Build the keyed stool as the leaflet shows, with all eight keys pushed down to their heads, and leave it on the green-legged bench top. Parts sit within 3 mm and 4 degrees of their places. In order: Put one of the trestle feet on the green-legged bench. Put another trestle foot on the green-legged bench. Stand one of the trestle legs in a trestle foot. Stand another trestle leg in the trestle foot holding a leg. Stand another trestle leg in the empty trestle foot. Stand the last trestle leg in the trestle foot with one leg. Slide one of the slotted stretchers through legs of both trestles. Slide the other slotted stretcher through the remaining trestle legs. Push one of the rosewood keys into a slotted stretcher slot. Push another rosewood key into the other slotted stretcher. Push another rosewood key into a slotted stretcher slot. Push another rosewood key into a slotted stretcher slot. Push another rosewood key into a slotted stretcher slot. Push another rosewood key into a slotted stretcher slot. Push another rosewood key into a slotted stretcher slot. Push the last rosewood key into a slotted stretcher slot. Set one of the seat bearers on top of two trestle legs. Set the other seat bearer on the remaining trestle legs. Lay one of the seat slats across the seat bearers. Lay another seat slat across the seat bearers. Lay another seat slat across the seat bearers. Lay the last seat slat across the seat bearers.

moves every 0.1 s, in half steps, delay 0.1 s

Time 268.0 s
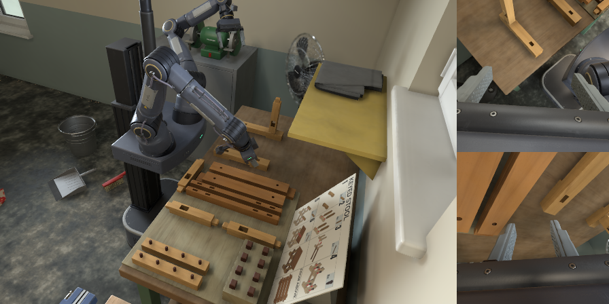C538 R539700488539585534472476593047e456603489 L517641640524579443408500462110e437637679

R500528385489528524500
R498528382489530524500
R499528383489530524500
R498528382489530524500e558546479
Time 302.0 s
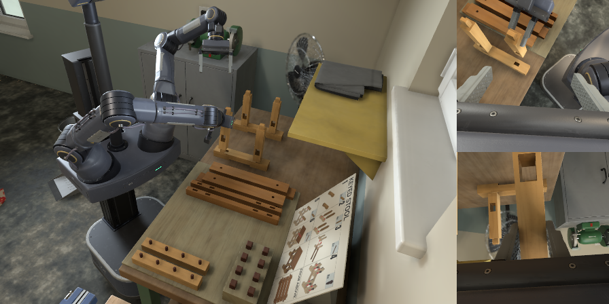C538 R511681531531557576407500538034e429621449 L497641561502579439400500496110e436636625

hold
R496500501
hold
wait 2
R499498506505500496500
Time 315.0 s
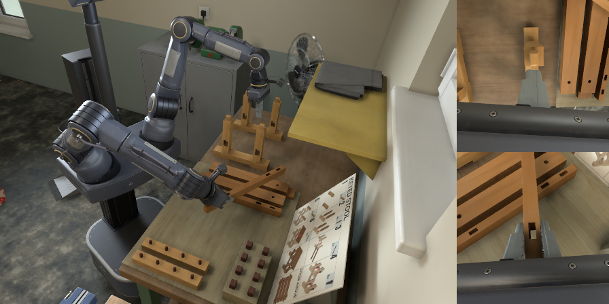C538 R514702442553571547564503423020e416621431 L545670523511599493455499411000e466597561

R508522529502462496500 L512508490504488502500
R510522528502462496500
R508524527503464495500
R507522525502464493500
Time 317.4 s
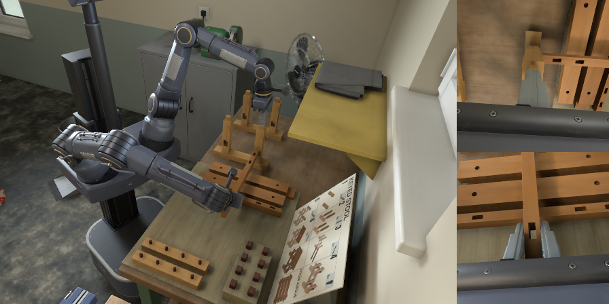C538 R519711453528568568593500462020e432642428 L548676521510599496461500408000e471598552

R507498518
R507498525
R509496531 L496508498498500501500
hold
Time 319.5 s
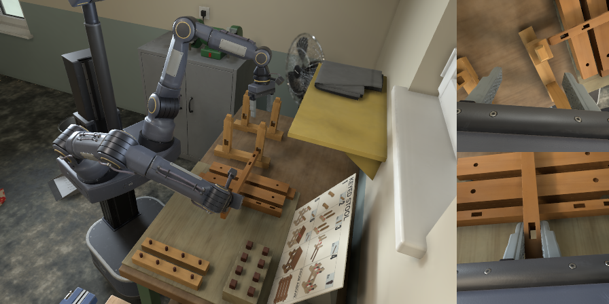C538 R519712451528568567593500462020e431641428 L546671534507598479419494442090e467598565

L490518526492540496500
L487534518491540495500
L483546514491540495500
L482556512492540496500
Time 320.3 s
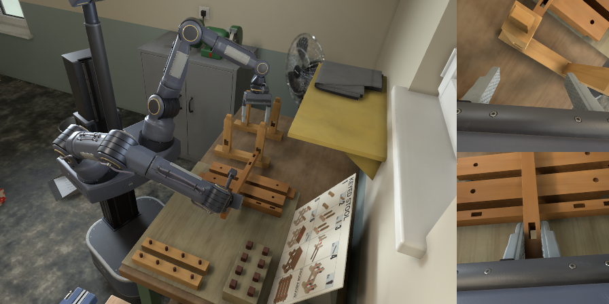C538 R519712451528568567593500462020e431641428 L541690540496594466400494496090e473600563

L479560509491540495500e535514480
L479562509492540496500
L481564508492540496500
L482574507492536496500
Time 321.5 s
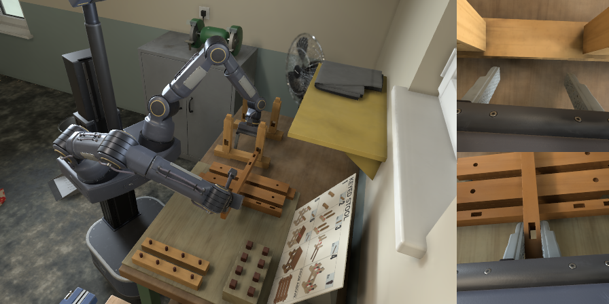C538 R519712451528568567593500462020e431641428 L535729541484591461408500538090e497614556

hold
L497498490
L495496481499500498500
L494496479
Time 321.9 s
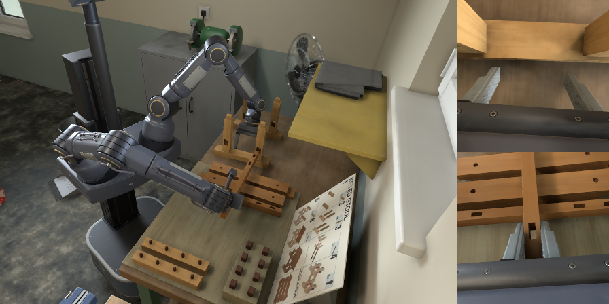C538 R519712451528568567593500462020e431641428 L535729539484591461408500538090e497614555

L493496485
L493498488e500498487
L492498486
L493498488
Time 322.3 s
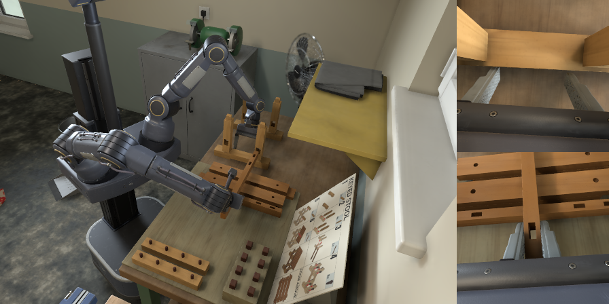C538 R519712451528568567593500462020e431641428 L534729537484591461408500538090e496613554

L494498489
L494498492
hold
hold
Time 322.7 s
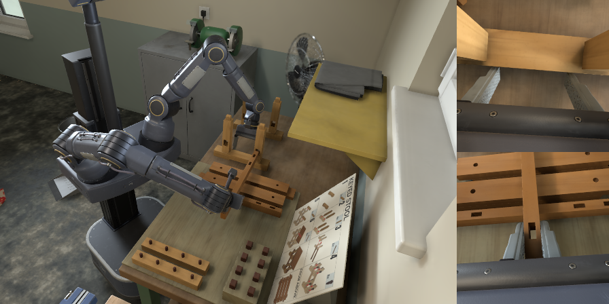C538 R519712451528568567593500462020e431641428 L533729535484591461408500538090e496613553

hold
L504484517500500500460
L512466534500500500460
R498496501 L513434536500498500460
L509408524502496499500
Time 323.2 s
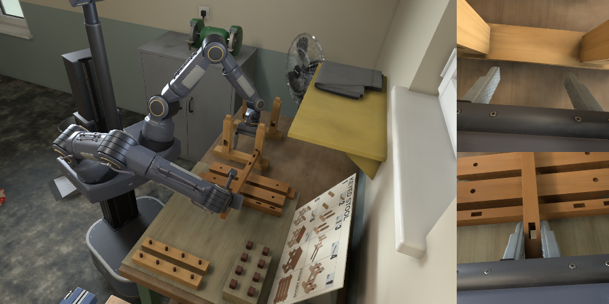C538 R519712451528568567593500462020e431641428 L535725539484591461408500538090e493610556

L507394512504486502460
R497498500502502499500 L509394505505476503460
R497498500 L513412497508468504460
L515426493508464504460
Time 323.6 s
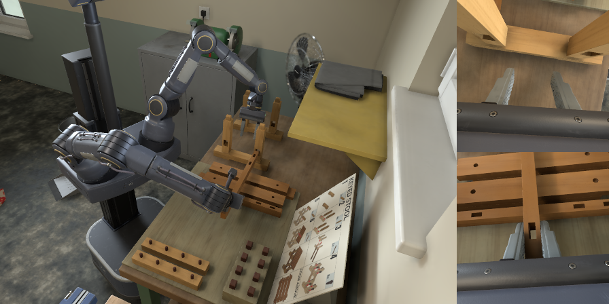C538 R519712451528568567592500461020e431641428 L537704542488591461404498527042e480603560

L514436492508462504465
L514438492508462504500
L512436490508462504500
L514438492508462504500
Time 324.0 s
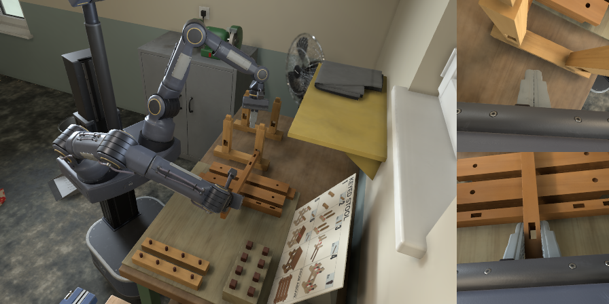C538 R519712451528568567592500461020e431641428 L541691540495594465400495500000e473600563

L514438492508462504500
L514436492508462504500
L511440491508462504500
L511444488510462502500
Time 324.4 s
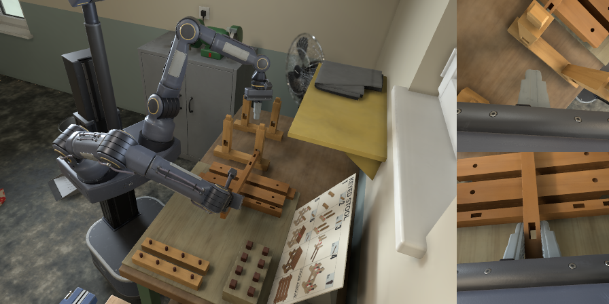C538 R519712451528568567592500461020e431641428 L544678538502595470404493473000e468598565

L509456485510462502500
L507466479508460504500
L503480475508460504500
L502490470508462504500
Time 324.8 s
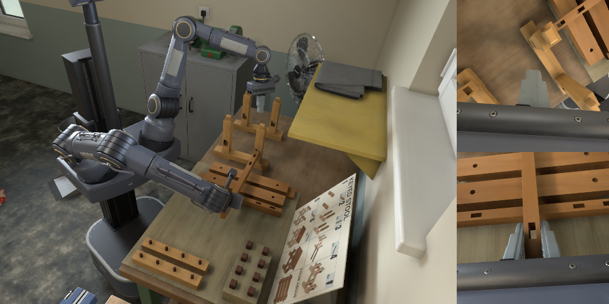C538 R519712451528568567592500461020e431641428 L546670535507597478416494447000e467598565

L501496469507464502500
L499498470507462502500
L498498468508462504500e505498468
L498496468508462504500
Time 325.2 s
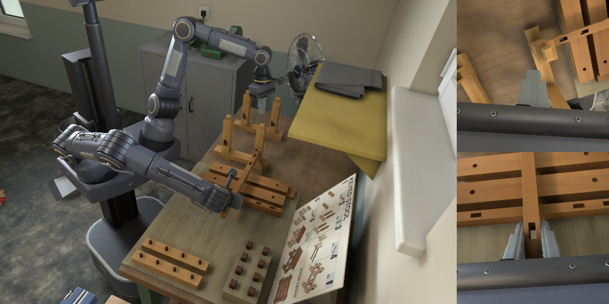C538 R519712451528568567592500461020e431641428 L547670530509598484430495429000e468598563

L499496467508462504500
L499498470508462504500
L497506474507470502500
L496512483506478501500
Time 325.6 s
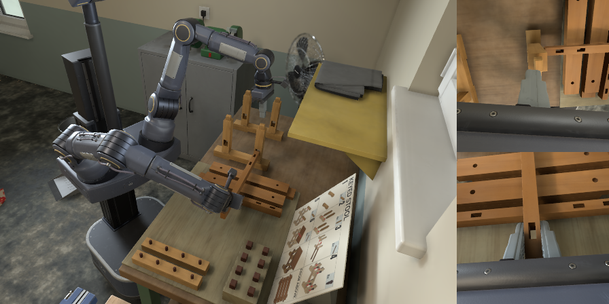C538 R519712451528568567592500461020e431641428 L547669523510599493452498412000e469598556

L498508491503488500500
hold
hold
hold
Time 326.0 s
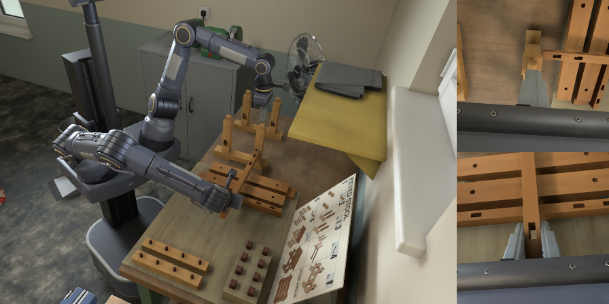C538 R519712451528568567592500461020e431641428 L547671521509599496461500408000e470598552

R498498501 L498514501
R500498503501500502500 L500526503
L498530501
R498498504 L497522500
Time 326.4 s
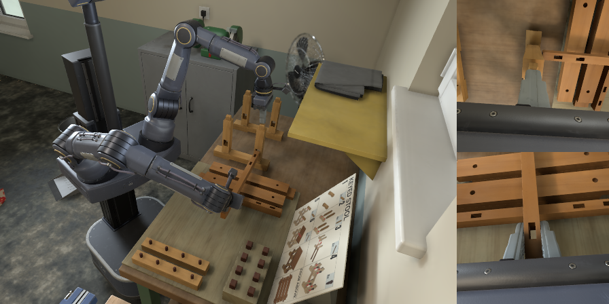C538 R519712451528568567592501461020e432642428 L548676521509599496461500408000e471598551

R499498508 L497510500
R504498515
R507498518
R507496518
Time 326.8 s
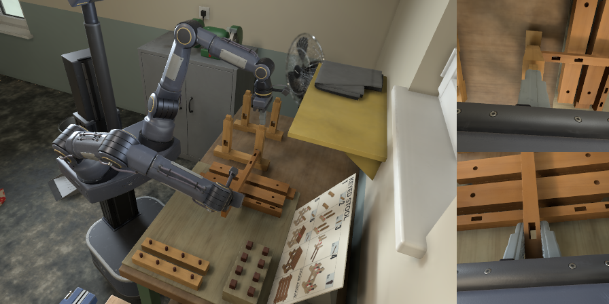C538 R520712454528568567592501461020e432642429 L548676521510599496461500408000e471598551

R507496518
R506498521
R507498522502500499500 L497510500498500501500
hold
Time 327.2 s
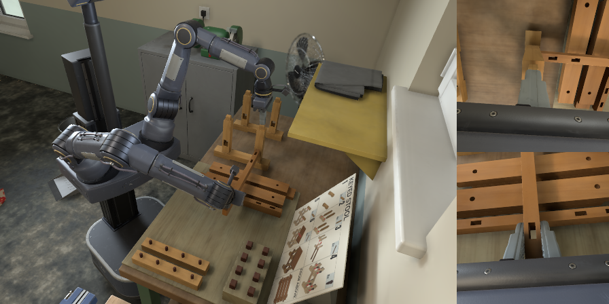C538 R521712457528568568592500462020e433641430 L548676521510599496461500408000e471598551

hold
hold
hold
hold
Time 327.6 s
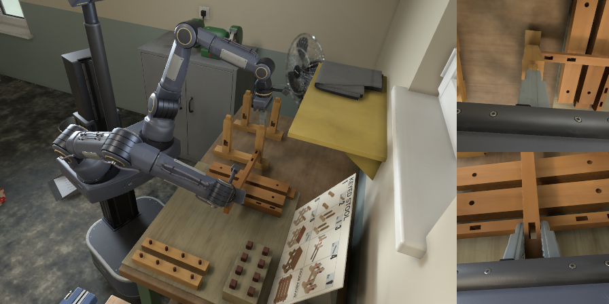C538 R521712457528568568592500462020e434642431 L548676521509599496461500408000e471598551

R506498521
R515498544
R523498564
R525498567e524498540
R527498568e528502542
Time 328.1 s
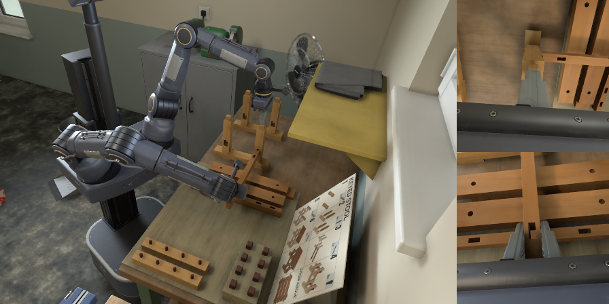C538 R525712466528568568592500461020e437641436 L548676521509599496461500408000e471598551

R528498570e526506538
R527496568
R527496568
R525498567
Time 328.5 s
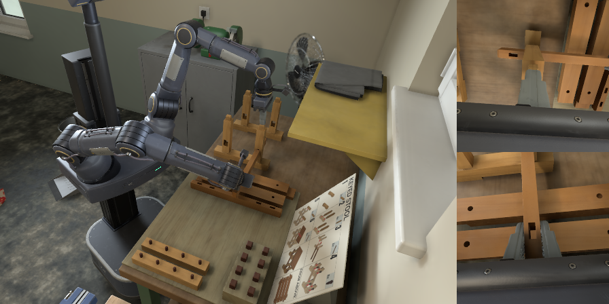C538 R531712480528568568592500462020e442642444 L548676521509599496461500408000e471598551

R525498567
R527498568
R527496568
R525498567
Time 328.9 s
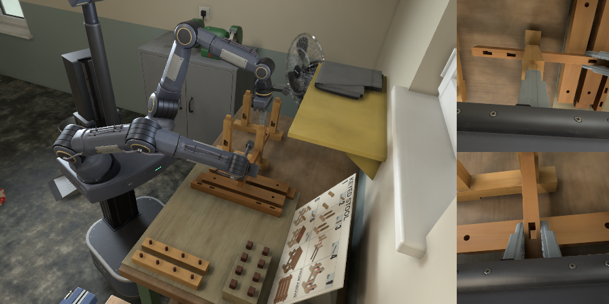C538 R536712494528568568592500462020e447645452 L548676521509599496461500408000e471598551

R524498565
R523498561
R519498549
R510498528
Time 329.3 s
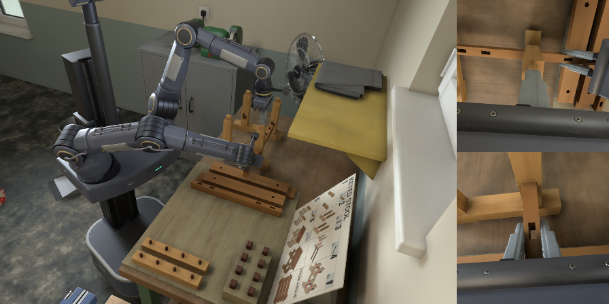C538 R542712507528568568592500462020e451649461 L548676521509599496461500408000e471598551

R502496509
hold
hold
R501498507
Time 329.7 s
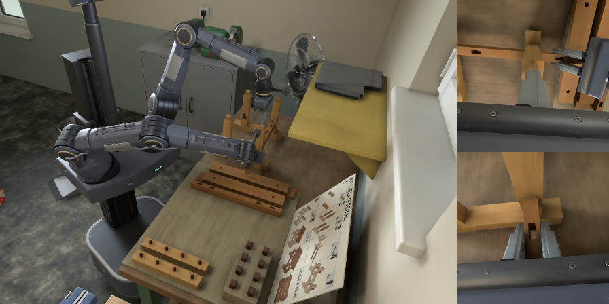C538 R543712509528568568592500462020e451650462 L548676521509599496461500408000e471598551

R504498515
R506498521
R506498521
R505496519
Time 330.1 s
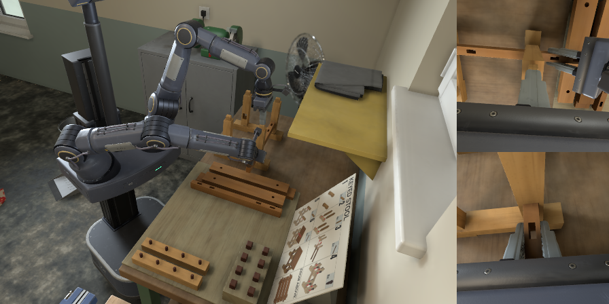C538 R544712512528568568592500462020e452651464 L548676521509599496461500408000e471598551

R504498517
R502498512
R499498506
hold
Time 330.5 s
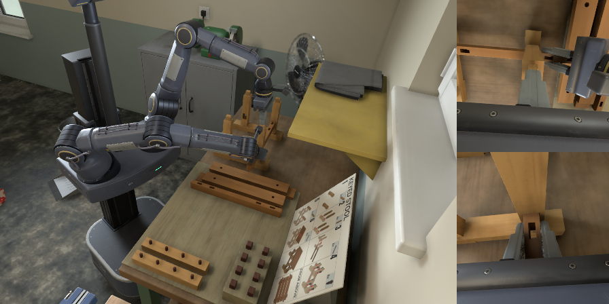C538 R545712515528568568592500462020e453652466 L548676521509599496461500408000e471598551

hold
R497498500500500500511
hold
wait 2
R493498488
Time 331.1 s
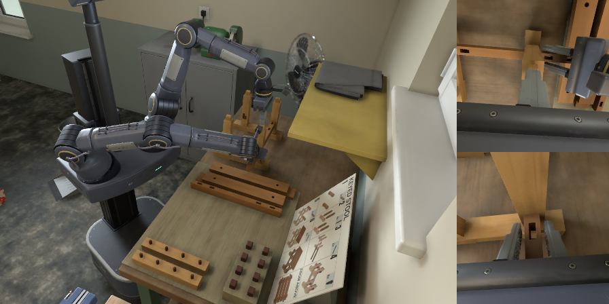C538 R545712515528568567592500462031e453652466 L548676521509599496461500408000e471598551

R487500467
R477500442
R466500422
R462500410
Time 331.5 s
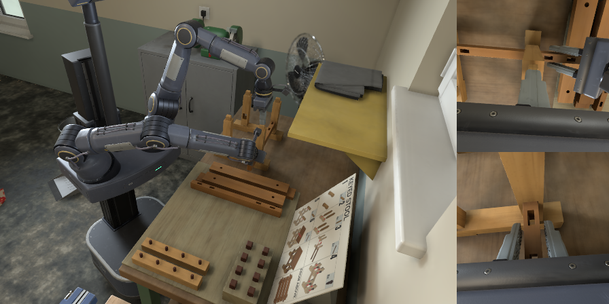C538 R543712509528568568592500462031e451650462 L548676521509599496461500408000e471598551

R462502410
R466502422
R474500439
R482500461e489492483
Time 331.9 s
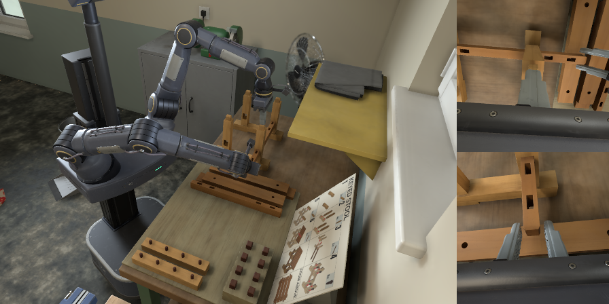C538 R535712491528568568592500461031e446645449 L548676521509599496461500408000e471598551

hold
R495498497
hold
R499498498500498500469
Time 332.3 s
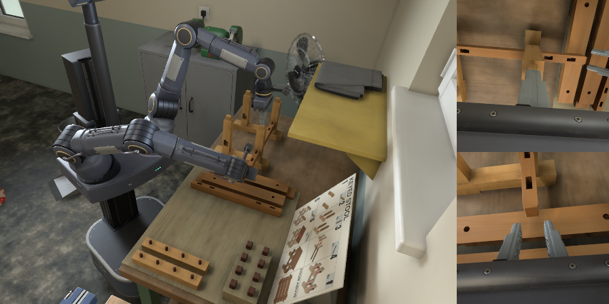C538 R533712487528568568592500462031e444643447 L548676521509599496461500408000e471598551

hold
R498500501500500500500
hold
hold
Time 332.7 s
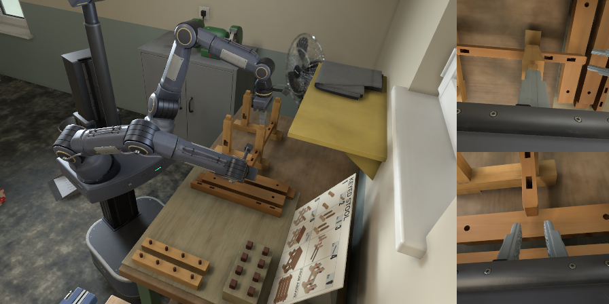C538 R533712486527568568593500462030e444644447 L548676521509599496461500408000e471598551

hold
hold
hold
R501498504
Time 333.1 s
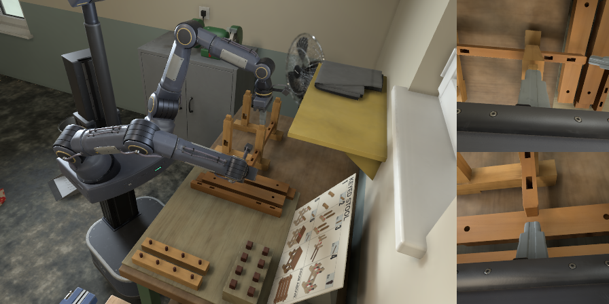C538 R533712486527568568593500462000e444644447 L548676521509599496461500408000e471598551

R505498516
R510498528
R512500537
R515500542
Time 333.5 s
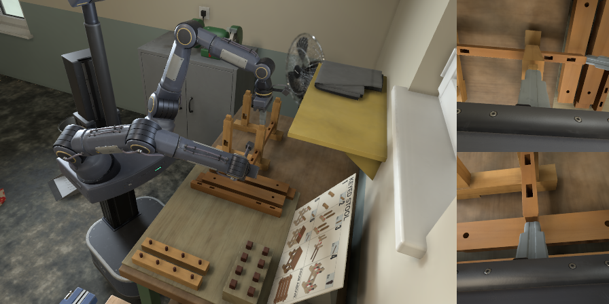C538 R535712491527568568593500462000e446645450 L548676521509599496461500408000e471598551

R515498544
R516498546
R515498542
R514498537
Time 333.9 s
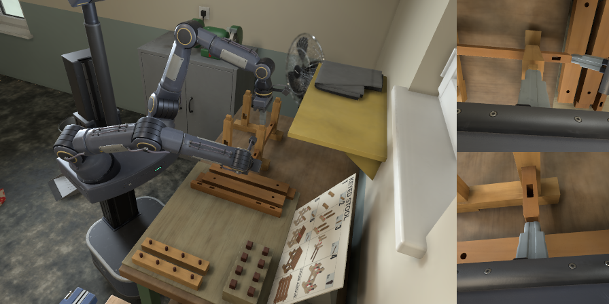C538 R539712499527568568593500462000e448646454 L548676521509599496461500408000e471598551

R510498528
R506498521
hold
hold
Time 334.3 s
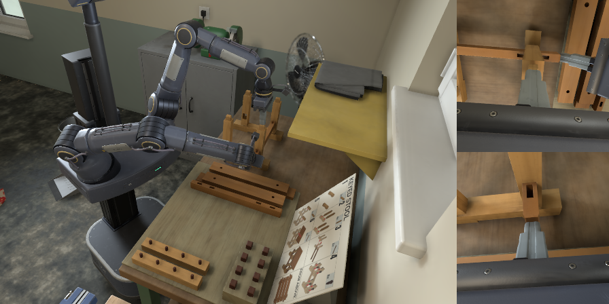C538 R541712505527568568593501462000e450649459 L548676521509599496461500408000e471598551

hold
R493488488 L496492498
R488476479 L496472498
R487470474 L496448498
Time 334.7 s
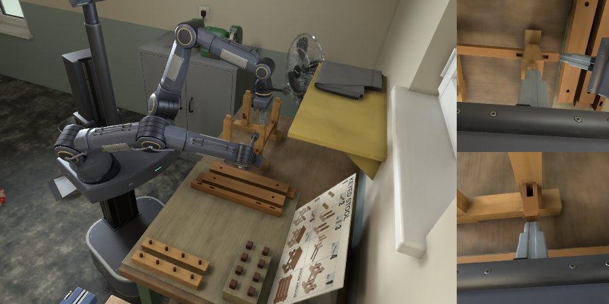C538 R540710502527568568592501462000e449647457 L548674521509600496461500408000e471598552

R488474479 L494436499
R490486488 L496444501
R495492494 L497458500
L497478500
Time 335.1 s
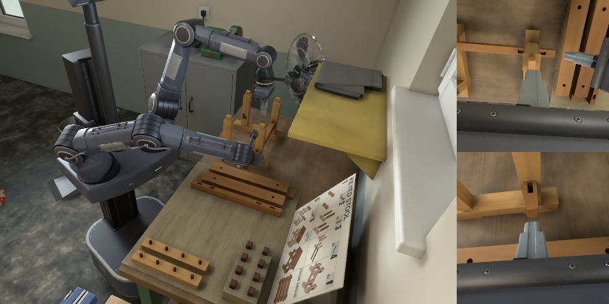C538 R539707499527568568592500462000e447644455 L548664521509599496461500408000e470598553

L497490500
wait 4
L497500500
hold
hold
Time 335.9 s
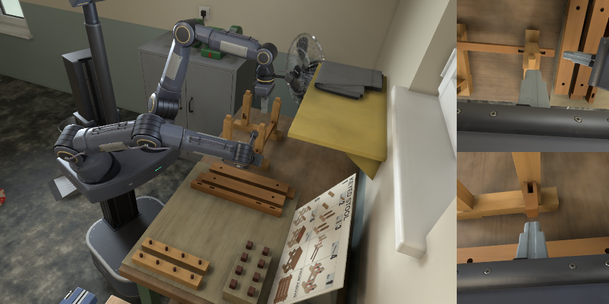C538 R539707500527568568593500462000e447644455 L548662521509599496461500408000e470598553

hold
R493492498499510498526
R485484494498520497500
R477476490498530494500 L494498499
R474472487497536493500
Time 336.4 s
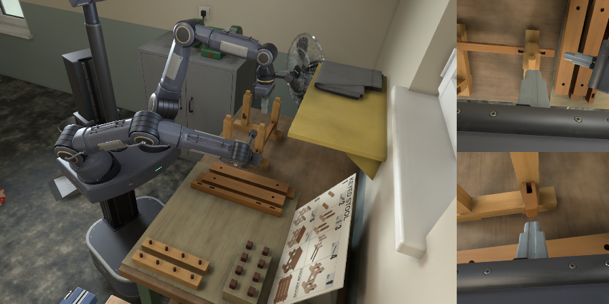C538 R538706499532569565590499456000e445639454 L548662521509600496461500408000e470598553

R473472486495540494500
R473472486496540495500
R473472486496540495500
R472472484495538494500
